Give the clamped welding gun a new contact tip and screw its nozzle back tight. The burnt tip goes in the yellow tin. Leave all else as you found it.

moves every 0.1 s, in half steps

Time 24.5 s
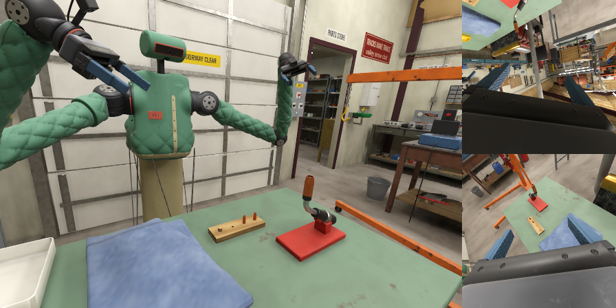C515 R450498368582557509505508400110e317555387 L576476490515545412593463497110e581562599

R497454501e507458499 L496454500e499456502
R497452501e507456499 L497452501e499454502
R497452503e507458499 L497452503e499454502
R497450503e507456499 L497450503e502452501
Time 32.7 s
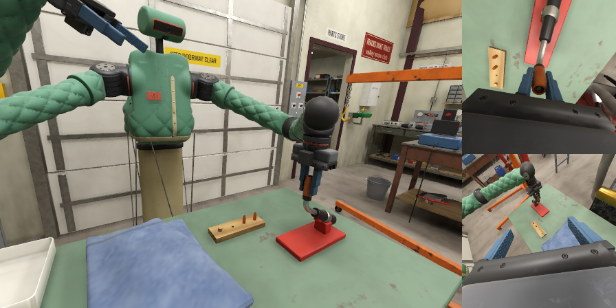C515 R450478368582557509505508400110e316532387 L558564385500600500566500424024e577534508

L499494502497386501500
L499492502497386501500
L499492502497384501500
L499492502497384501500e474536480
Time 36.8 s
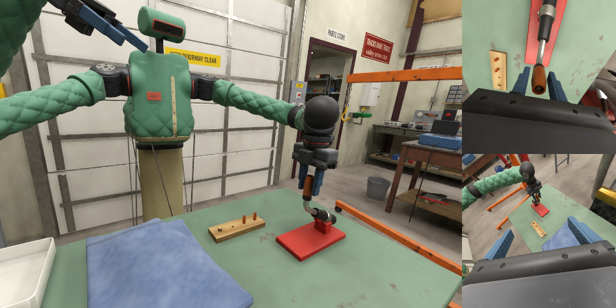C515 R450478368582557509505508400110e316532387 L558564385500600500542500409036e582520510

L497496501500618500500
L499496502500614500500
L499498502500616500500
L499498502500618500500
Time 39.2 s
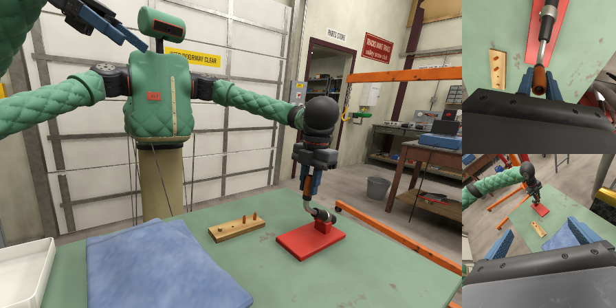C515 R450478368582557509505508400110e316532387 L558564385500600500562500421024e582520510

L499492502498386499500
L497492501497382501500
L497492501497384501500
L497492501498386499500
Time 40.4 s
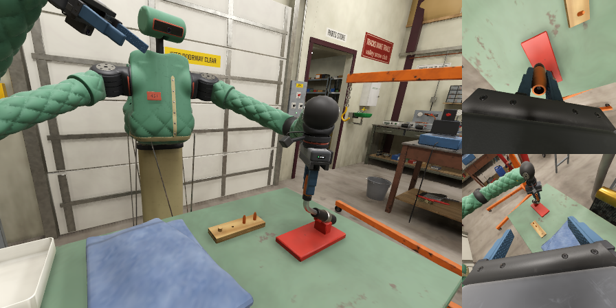C515 R450478368582557509505508400110e316532387 L558564385500600500496500600024e577533508

L499490502498384499500
L499490502498388499500
L499490502498422499500
L499490502498466499500
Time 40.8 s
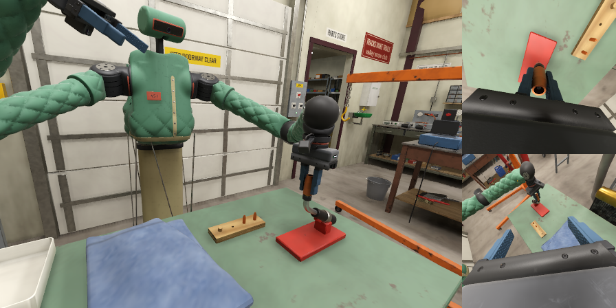C515 R450478368582557509505508400110e316532387 L558563385500600501436500577024e575538507

hold
hold
L499490502498500499514
L499490502498500499512
hold
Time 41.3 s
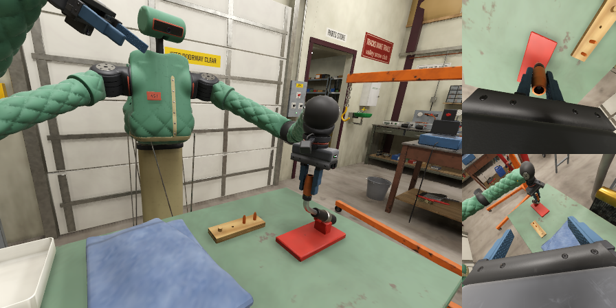C515 R450478368582557509505508400110e316532387 L558563385500600500435500576036e575538507

hold
L497500501500504500500
L497500501500538500500e509470491
L497498501500582500500
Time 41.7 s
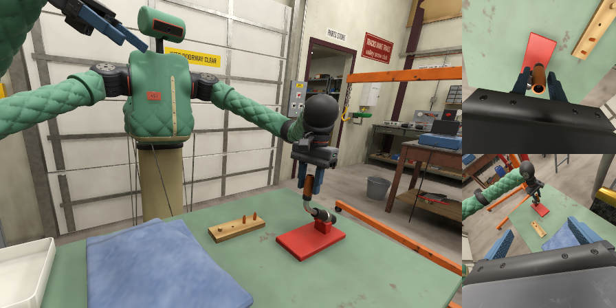C515 R450478368582557509505508400110e316532387 L558563385500600500443500582036e576536507

L501496503501608498500
L498498504500616500500
L499496502500616500500
L499498502500614500500
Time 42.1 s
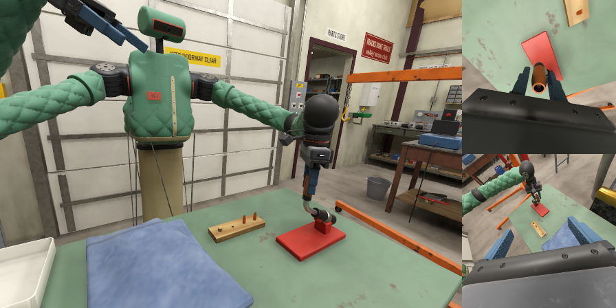C515 R450478368582557509505508400110e316532387 L558563385500600500519500598036e579529509

L497498501500616500500
L497496501498614499500
L497498503498618499500
L498498504500618500500
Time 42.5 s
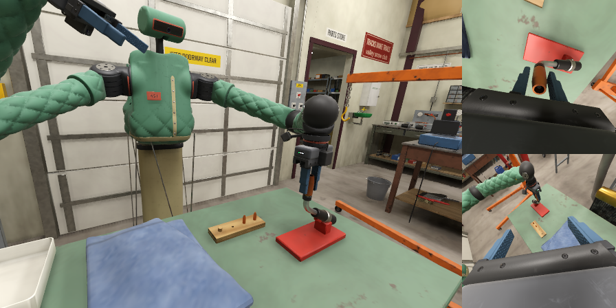C515 R450478368582557509505508400110e316532387 L558563385500600499586500551036e581525509

L499496502500616500500
L499496502500616500500
L497496501500616500500
L497496501501618498500
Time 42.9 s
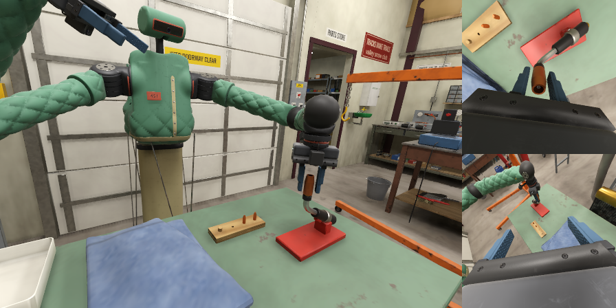C515 R450478368582557509505508400110e316532387 L558563385499600500596500470036e582521510

L499498502501616498500
L498496504500616500500
L498496504500618500500
L497498503500616500500
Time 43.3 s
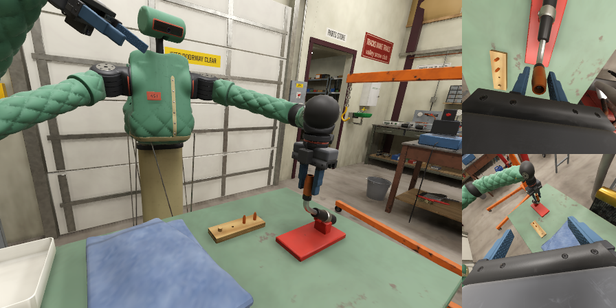C515 R450478368582557509505508400110e316532387 L558563385500600500542500409036e583517510

L499498502500616500500
L499496502500616500500
L499496502500614500500
L497498501500618500500
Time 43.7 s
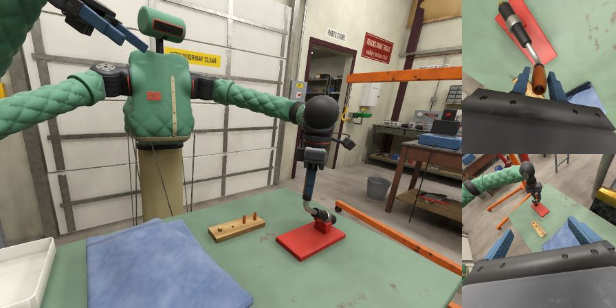C515 R450478368582557509505508400110e316532387 L558563385500600500460500408036e584514510

L499498502501616498500
L499496502501612498500
L499496502500578500500
L497498501500534500500
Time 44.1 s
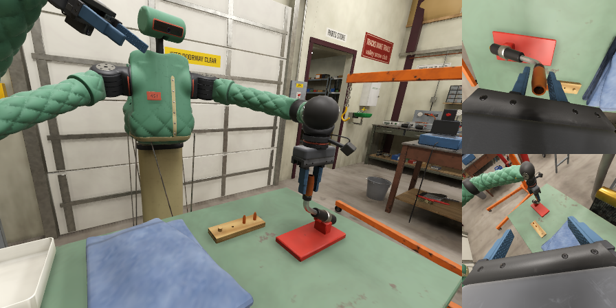C515 R450478368582557509505508400110e316532387 L558564385500600501409501459036e584512510

L497496501500508500500
L497496503500500500464
hold
hold
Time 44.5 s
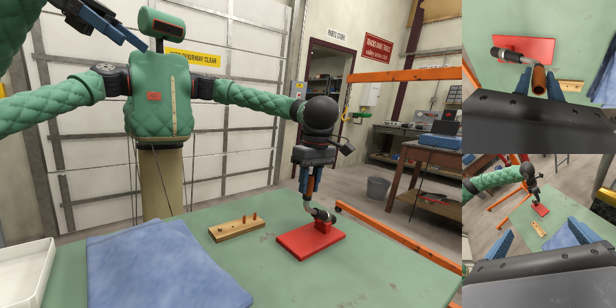C515 R450478368582557509505508400110e316532387 L558564385500600501408500462024e584512510

hold
L499496502500498500500
L499496502500462500500
L499496502500418500500
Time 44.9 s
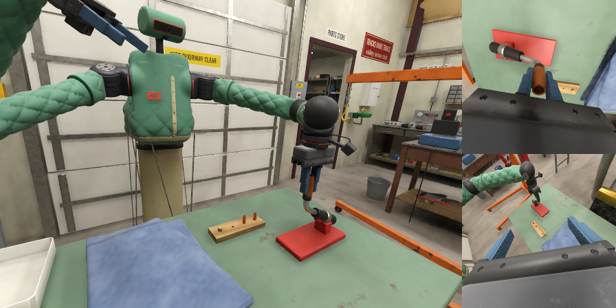C515 R450478368582557509505508400110e316532387 L558564385500600501416500446024e584512510

L497496501500392500500
L497494501500384500500
L499494502500384500500
L499494502498384499500
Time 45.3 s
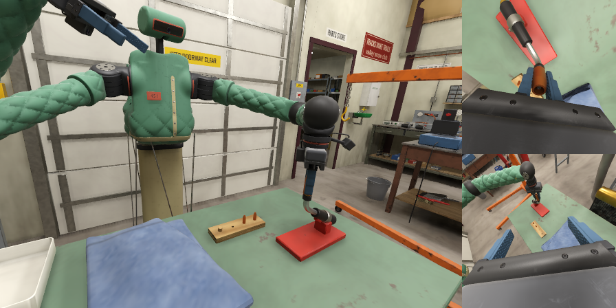C515 R450478368582557509505508400110e316532387 L558563385500600501483501402024e583515509

L499494502498384499500
L499494502499382502500
L499494502497382501500
L499494502498386499500
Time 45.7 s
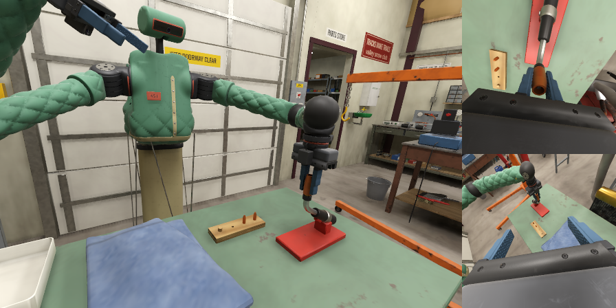C515 R450478368582557509505508400110e316532387 L558563385500600500562500422024e583518510

L499492502497382501500
L499492502497386501500
L499492502498382499500
L499492502498384499500
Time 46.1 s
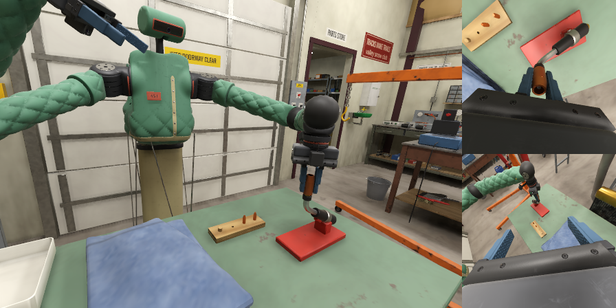C515 R450478368582557509505508400110e316532387 L558563385500600500600500493024e582521510

L499492502497384501500
L499492502498384499500
L499492502498384499500
L499490502497384501500
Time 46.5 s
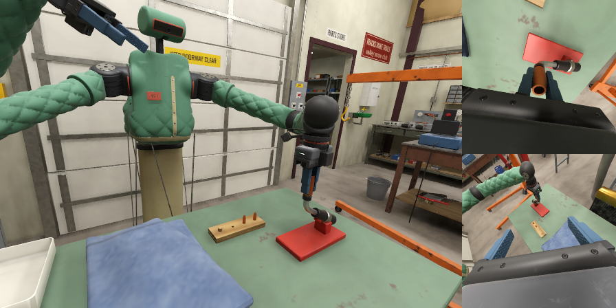C515 R450478368582557509505508400110e316532387 L558563385500600500571500570024e581525509

L499490502498384499500
L499490502498386499500
L497490501498384499500
L497490501498384499500
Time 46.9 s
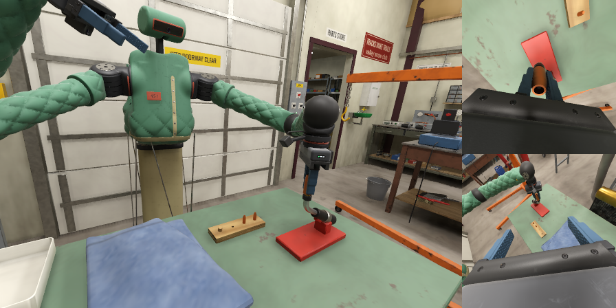C515 R450478368582557509505508400110e316532387 L558563385500600500497500600024e579530509

L497490501498384499500
L497490501498386499500
L497490501498420499500
L497490501498464499500
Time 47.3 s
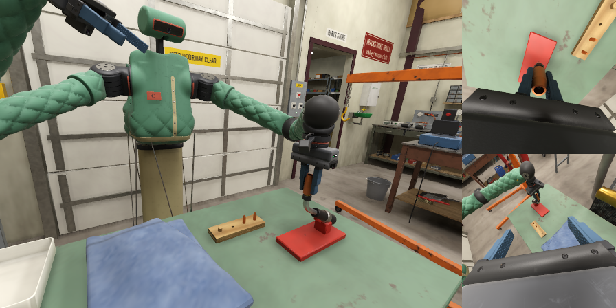C515 R450478368582557509505508400110e316532387 L558563385500600500436500577024e577534508

hold
hold
L497490501498500499514
L497490501498500499512
hold
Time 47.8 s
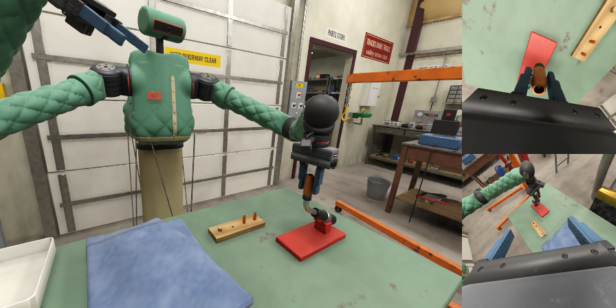C515 R450478368582557509505508400110e316532387 L558562385500600500435500576036e577534508

hold
L499500502500504500500
L499500502500536500500
L499498502500578500500
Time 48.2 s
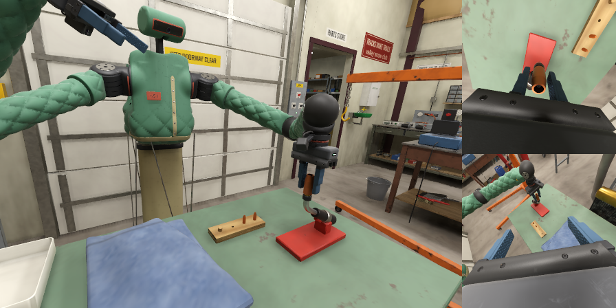C515 R450478368582557509505508400110e316532387 L558562385500600500449500586036e577534508

L499498502501604498500
L499498502501612498500
L498496504500612500500
L498496504500610500500
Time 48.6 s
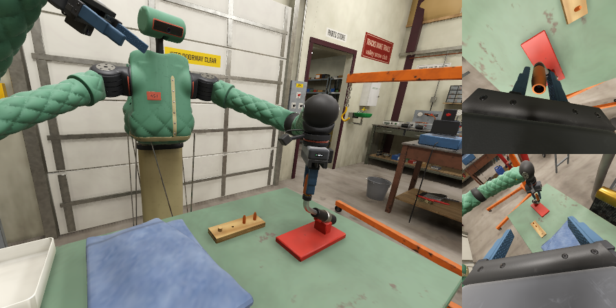C515 R450478368582557509505508400110e316532387 L558563385501600500526500597036e579529509

L497498501500610500500
L497498501500610500500
L499498502500612500500
L499496502500610500500
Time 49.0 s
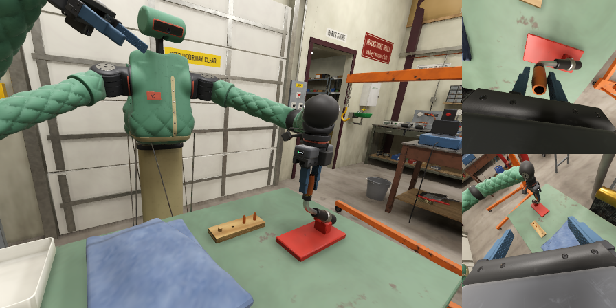C515 R450478368582557509505508400110e316532387 L558563385500600500587500549036e581524509

L499496502500612500500
L498498504500608500500
L497496501500610500500
L497496501500612500500
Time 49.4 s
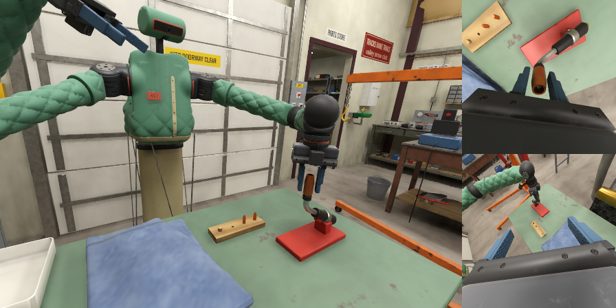C515 R450478368582557509505508400110e316532387 L558563385500600500596500471036e582521509

L497496501500610500500
L498498504500610500500
L498496504500612500500
L498498504500610500500
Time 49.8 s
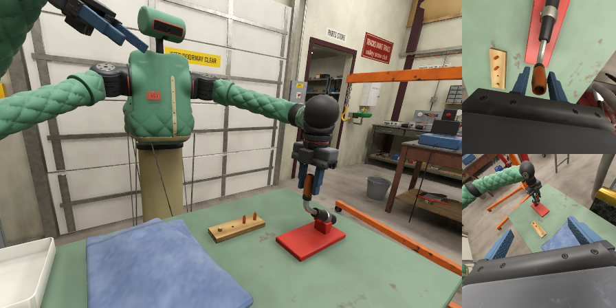C515 R450478368582557509505508400110e316532387 L558563385500600500547500412036e583518510

L499496502500610500500
L499496502500612500500
L499496502500612500500
L497498501500608500500
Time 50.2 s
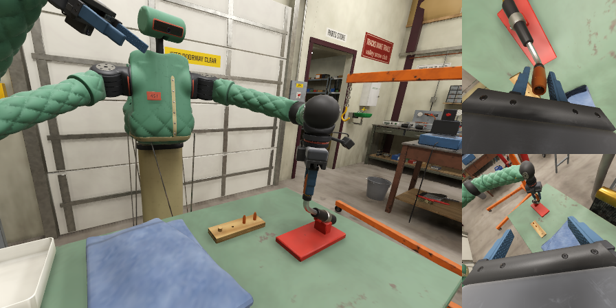C515 R450478368582557509505508400110e316532387 L558563385500600500469500405036e584515510

L497498501500574500500
hold
hold
L499496502500500500464
hold
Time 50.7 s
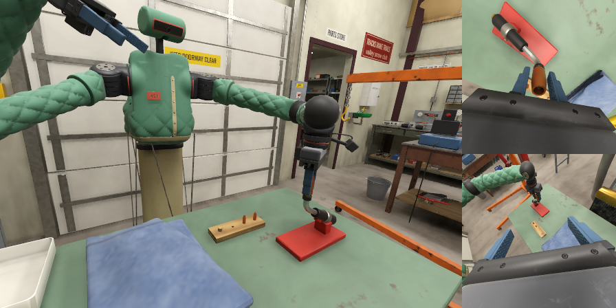C515 R450478368582557509505508400110e316532387 L558563385500600501448500415036e584514509

hold
hold
L497496501498496499500
L497496501498464499500
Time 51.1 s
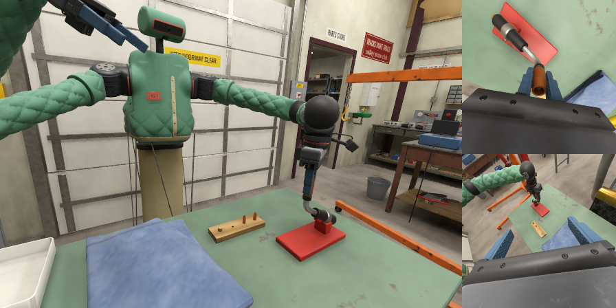C515 R450478368582557509505508400110e316532387 L558563385500600500448500414024e584514510

L497494501500422500500
L497494501500398500500
L497494501500388500500
L497494501500388500500
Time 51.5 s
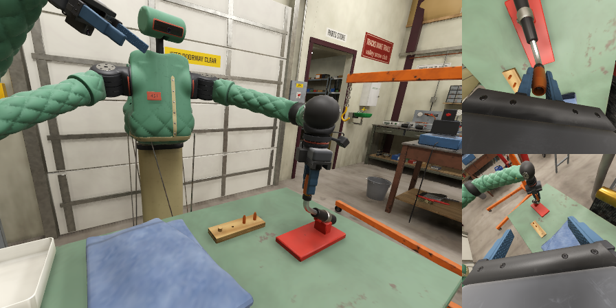C515 R450478368582557509505508400110e316532387 L558563385500600501511501401024e583516509

L497494501500390500500
L497494501498390499500
L497492501497390501500
L497492501499390502500
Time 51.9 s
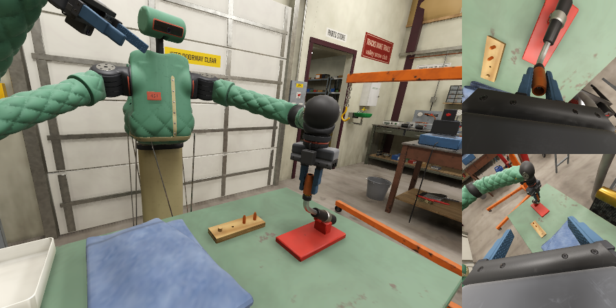C515 R450478368582557509505508400110e316532387 L558563385500600500579500439024e583519510

L497492501498388499500
L497492501498388499500
L497492501497390501500
L497492501497390501500
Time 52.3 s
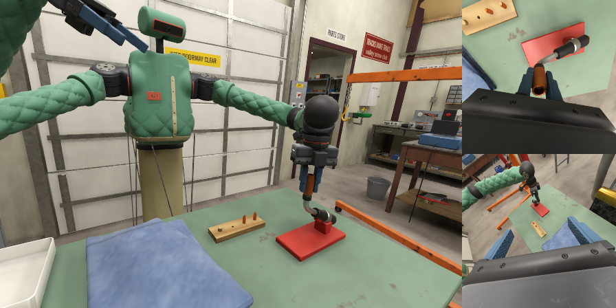C515 R450478368582557509505508400110e316532387 L558563385500600500599500514024e582522509

L497492501498388499500
L497490501498388499500
L497490501497390501500
L499490502498388499500
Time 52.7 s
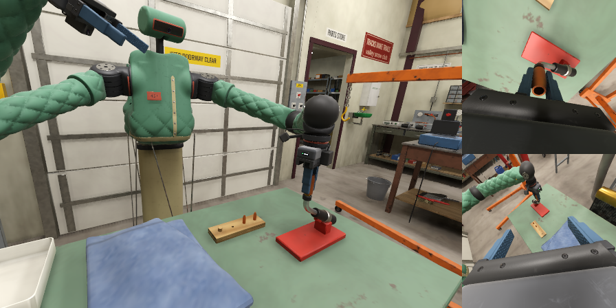C515 R450478368582557509505508400110e316532387 L558563385500600500559500580024e580526509

L499490502498388499500
L499490502498388499500
L499490502498390499500
L499490502498388499500
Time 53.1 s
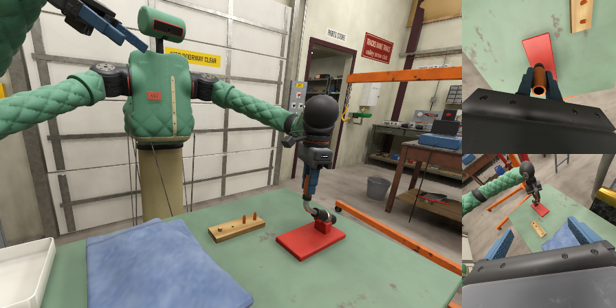C515 R450478368582557509505508400110e316532387 L558563385500600500483500598024e579530509

L499490502498394499500
L499494502498426499500
L497498501500468500500
hold
